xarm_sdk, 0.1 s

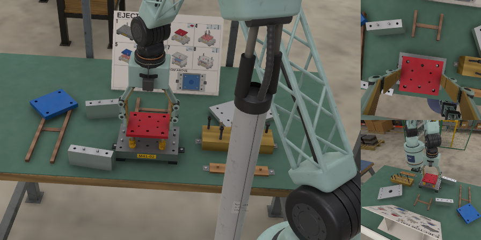R 550 419 111, 0 1 -100, 0 -100 -1, 131. Base. Camera -619 326 1069, 78 -1 -63, 3 -100 5
arm.set_servo_cartesian([549.7, 418.9, 111.3, -179.6, -0.1, 0.0])
arm.set_gripper_position(634)
base.move(0.0, 0.0, 0.0)

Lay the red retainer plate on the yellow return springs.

arm.set_servo_cartesian([549.7, 418.9, 95.3, -179.7, -0.1, 0.0])
arm.set_gripper_position(581)
base.move(0.0, -0.2, 0.0)
